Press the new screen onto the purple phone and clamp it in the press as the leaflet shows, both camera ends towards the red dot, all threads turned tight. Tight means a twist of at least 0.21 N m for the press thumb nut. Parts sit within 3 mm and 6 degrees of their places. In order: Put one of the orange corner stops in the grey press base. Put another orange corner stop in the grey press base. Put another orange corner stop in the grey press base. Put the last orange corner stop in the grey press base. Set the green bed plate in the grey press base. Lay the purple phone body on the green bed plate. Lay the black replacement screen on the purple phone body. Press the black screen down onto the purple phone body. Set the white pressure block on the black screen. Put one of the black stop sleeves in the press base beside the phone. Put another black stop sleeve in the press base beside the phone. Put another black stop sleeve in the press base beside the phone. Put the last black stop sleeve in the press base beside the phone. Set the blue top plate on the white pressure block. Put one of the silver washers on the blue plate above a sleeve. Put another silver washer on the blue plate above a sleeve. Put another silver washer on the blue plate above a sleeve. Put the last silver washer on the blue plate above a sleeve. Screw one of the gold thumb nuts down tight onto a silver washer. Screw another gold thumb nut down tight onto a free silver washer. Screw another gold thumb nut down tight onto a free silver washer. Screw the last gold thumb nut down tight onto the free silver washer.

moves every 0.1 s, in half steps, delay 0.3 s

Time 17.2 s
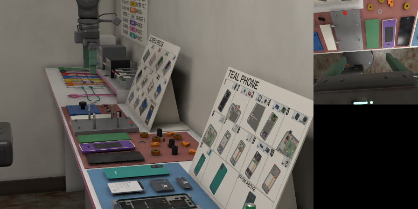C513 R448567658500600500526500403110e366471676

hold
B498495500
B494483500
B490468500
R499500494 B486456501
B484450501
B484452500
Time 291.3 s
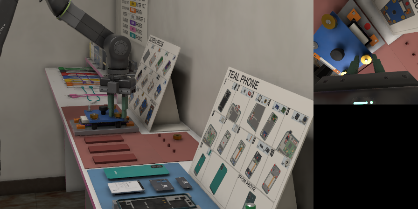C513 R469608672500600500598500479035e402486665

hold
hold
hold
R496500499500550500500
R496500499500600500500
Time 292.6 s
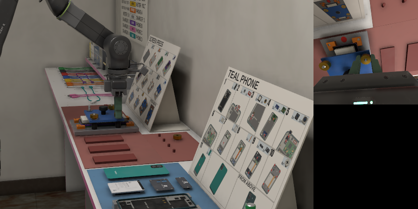C513 R470608672500600500494500400026e402486665

R498498498500550500500
R498498498500548500500
R498498498500546500500
R498498498500546500500
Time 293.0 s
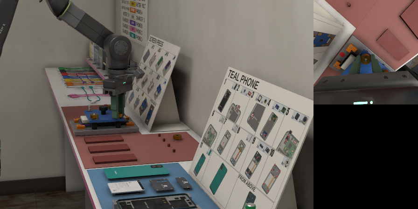C513 R470608672500600500443500418026e402486665

R498498498500546500500
R498498498500546500500
R497498496500548500500
R497498496500548500500
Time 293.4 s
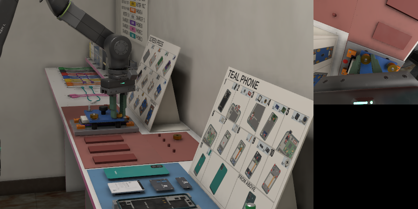C513 R470608672500600500419500442026e402486665

R497498496500546500500
R497498496500546500500
R497498496500536500500
R498498498500484500500
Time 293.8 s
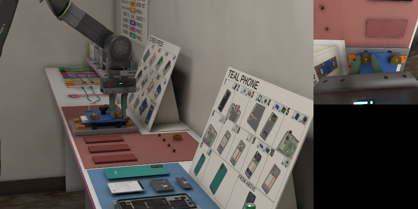C513 R470608672500600500404500472026e402486665

hold
hold
hold
hold
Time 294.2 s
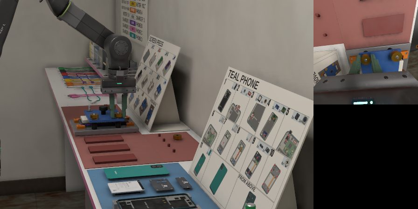C513 R470608672500600500404500473026e402486665

R498498500500512500500
R498498500500522500500
R498498500500518500500
hold
hold
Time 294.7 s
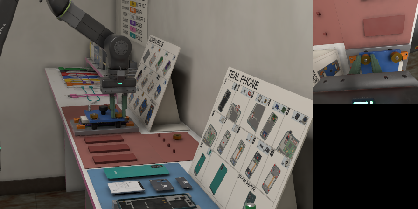C513 R470608672500600500402500479026e402486665

R498498500500516500500
R498498500500524500500
R498498498500518500500
hold
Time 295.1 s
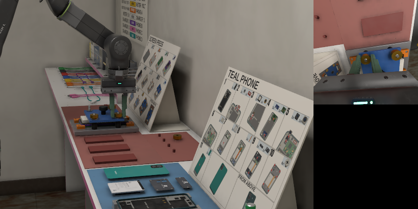C513 R470608672500600500401500485026e402486665

R498498498500504500500
hold
R498498498500504500510
hold
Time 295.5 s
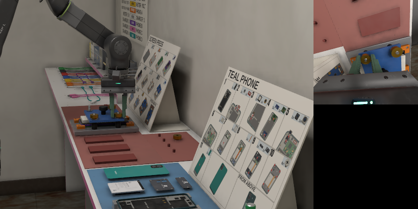C513 R470608672500600500400500492027e402486665

R498498498500502500500
hold
hold
hold
hold
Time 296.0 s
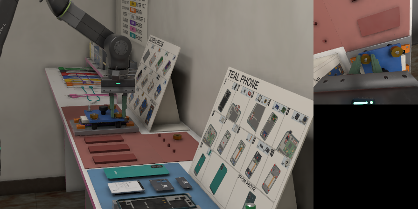C513 R470608672500600500400500493030e402486665

hold
R500478500
R502458498500494500500
R518450485496470499500
R538454471492446499500
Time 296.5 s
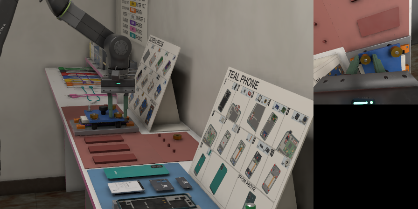C513 R470606672500600500400500494037e401486664

R558468461491434497500
R570482457491430495500
R576494458491426494500
R579498464493426493500
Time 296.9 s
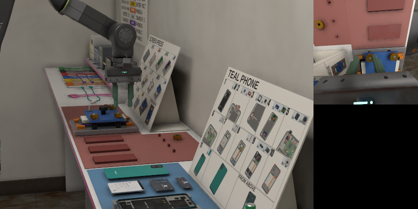C513 R477597667502600496408500461037e401485662

R580502468492426491500
R583506473494426491500
R584512479496428491500
R582520483498428488500
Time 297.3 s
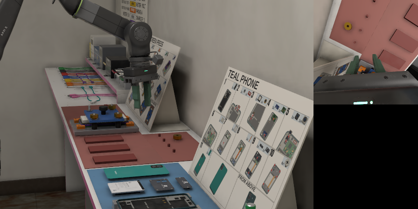C513 R495597659510599493443500418037e410490660

R573532489498426488500
R564542495498430490500
R540544499501444492500
R518536501501460494500
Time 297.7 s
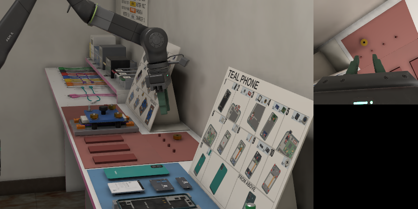C513 R512601655519598499494500400037e420498658

R504518501501478496500
hold
R498500500500500498500
hold
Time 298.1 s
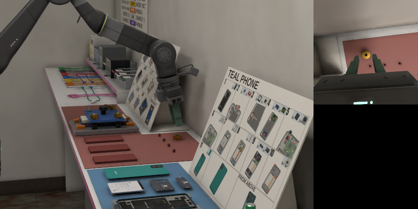C513 R519609655523597506525500403037e426503656

R496498501
R496500501
R496514499
R497530496
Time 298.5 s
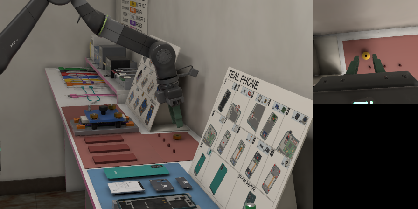C513 R518609655524597506525500403037e426503656

R497540496
R498540500
R498530500
R498520500
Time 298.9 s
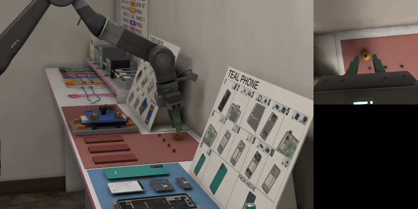C513 R518615654523597506525500403037e428505656

R498510500
hold
hold
R498498500500500500463
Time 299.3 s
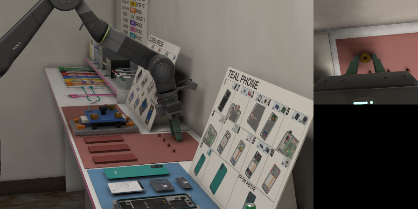C513 R518620654523597506525500403037e430508657

hold
hold
hold
hold
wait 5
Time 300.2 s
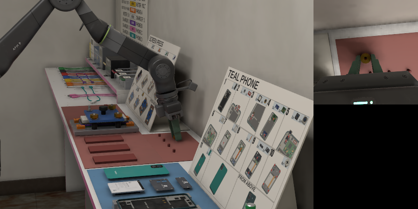C513 R518621654523597506525500403027e430508657

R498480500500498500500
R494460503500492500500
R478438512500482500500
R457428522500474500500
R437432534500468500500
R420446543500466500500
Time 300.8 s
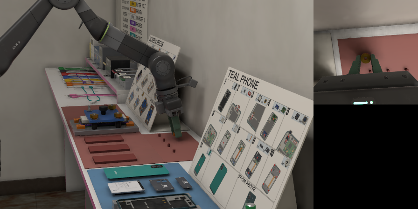C513 R517615655523597507529500404027e426503656

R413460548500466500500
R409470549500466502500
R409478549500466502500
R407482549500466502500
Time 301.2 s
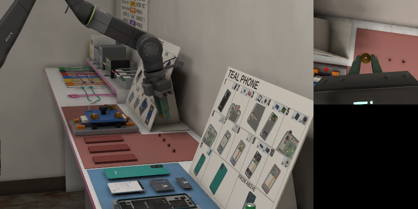C513 R503602663521597512551499414027e412491658

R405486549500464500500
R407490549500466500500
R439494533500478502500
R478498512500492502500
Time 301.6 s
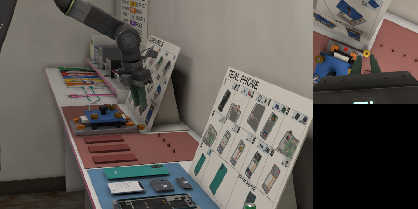C513 R483598674517597517571500430001e398483660

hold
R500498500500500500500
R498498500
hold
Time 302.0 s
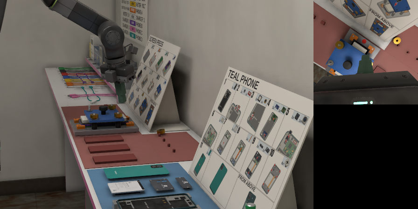C513 R473597679514597519580500440000e393481660

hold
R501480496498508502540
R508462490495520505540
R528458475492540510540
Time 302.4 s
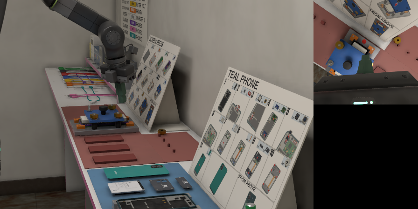C513 R473597680514597519580500440000e393481660

R548466459486556515540
R560478451485564519540
R563488452487562519540
R550496461493550516540
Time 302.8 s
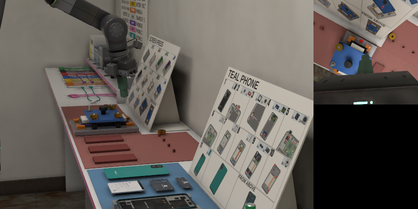C513 R477590676512599511565501424001e395481660

R532500474496534511540
R514498487499518504527
R504498497
hold
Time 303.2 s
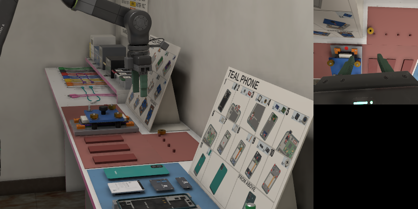C513 R489588666501600501530500404084e407488660

hold
hold
hold
R502482500500490498460
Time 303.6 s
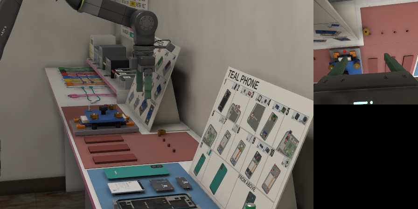C513 R491588666500600500525500403100e407488660

R510470500501478496460
R531480503503460491460
R549502503506444487500
R553528503510436486500
R545544502512432486460
R533556504512430488476
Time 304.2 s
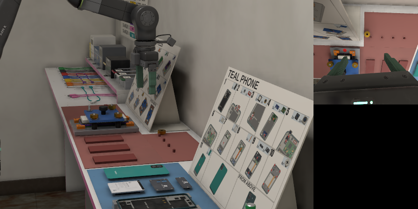C513 R496584666505600502546500411090e409489660

R521562506514430489500
R511566506517432491500
R505564505517434493500
R498552502513444496500
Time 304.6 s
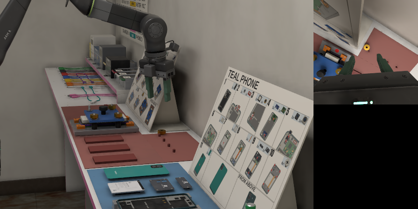C513 R505595667509598515584501445048e418496658

R496538503509458496500
R496518503506476499500
hold
hold
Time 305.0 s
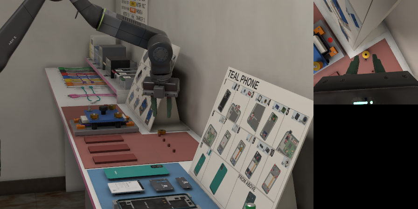C513 R506607668503596529599500487036e425502655

hold
hold
R500516500
R500534500500500498500
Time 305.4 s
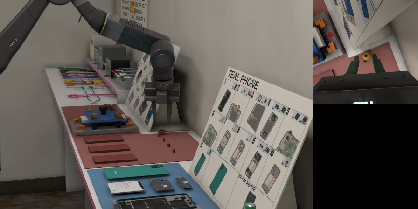C513 R506609668501595531600501494036e426503655

R498542500
R498540500
R498530500
R498520500
R498508500
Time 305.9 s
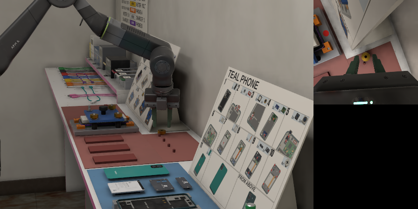C513 R506616668502595530600500494036e429506656

hold
hold
R498498500500500500464
hold
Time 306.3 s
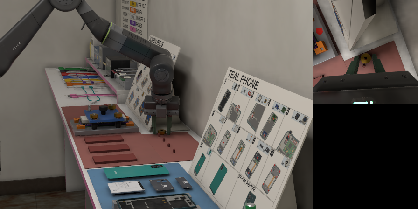C513 R506620668502595530600500494036e430508656

hold
hold
hold
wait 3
R498480498
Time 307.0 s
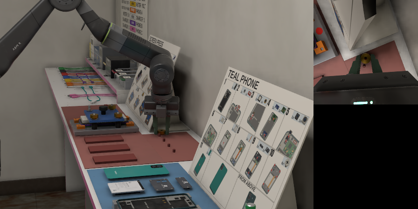C513 R506620668502595530600500494027e430508656

R494458499500502500500
R475436494500504500500
R452428492500504500500
R427432491500506500500
R411446493500506500500
R401460501500506500500
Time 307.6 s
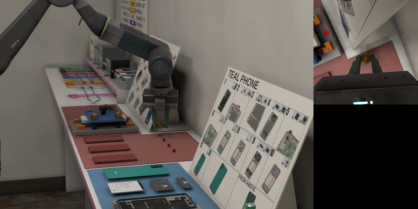C513 R502611667503595530600500492027e422499655

R398468510500506502500
R398476520500506502500
R400484530500506500500
R404488541500506500500
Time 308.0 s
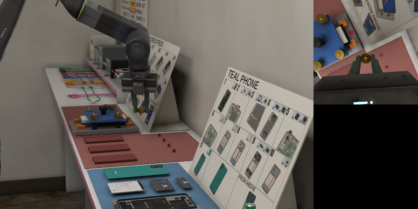C513 R483600667505595530599499487027e404486654

R410490553500506502500
R416494564500506502500
R423498571500506500500
R434504573500506500500
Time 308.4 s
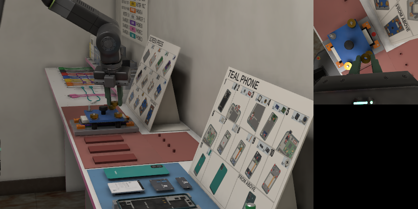C513 R462597674506595530598500482027e388478656

R443510569
R462516549500504502500
R481518528
R494512511
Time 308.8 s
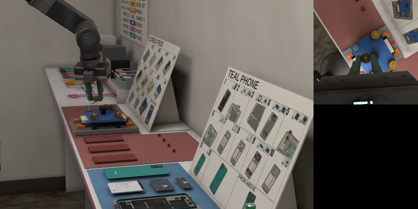C513 R447597690507595529597500478027e378475660

hold
hold
hold
R498506498502500498500
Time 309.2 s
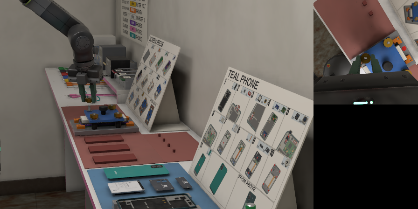C513 R443600696507595529597500476027e378475662

R498512498
R500514498
R500512498
R500512498
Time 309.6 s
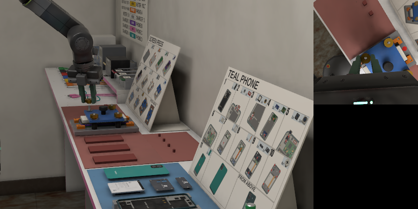C513 R443602695508595530597500476027e379476662

R498514498
R498514500
R498512500
hold
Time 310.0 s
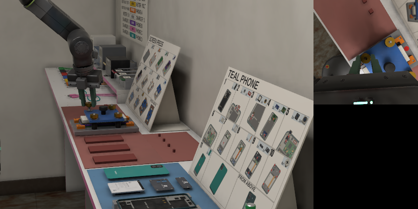C513 R443605695508595530597500476025e381477663

hold
R498498500
hold
hold
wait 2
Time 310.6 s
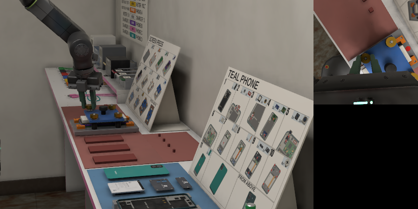C513 R443606695508595530597500476025e382477664

hold
hold
hold
R498498500500500500511
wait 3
R500500498498500500500
R500502498489500504500
R498504498477500506500
R498504500472500505500
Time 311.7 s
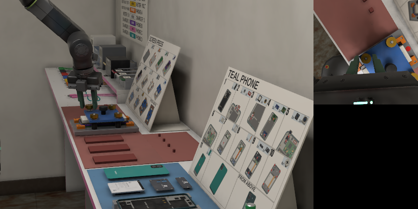C513 R443606695508595530597500476036e382477664

R500500498472500505500
R500498498473500507500
R500498498477500506500
R498500498486500502500
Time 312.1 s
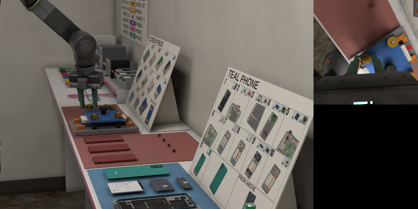C513 R443607695504599514597500476036e383478669

hold
hold
R500498500500500500464
hold
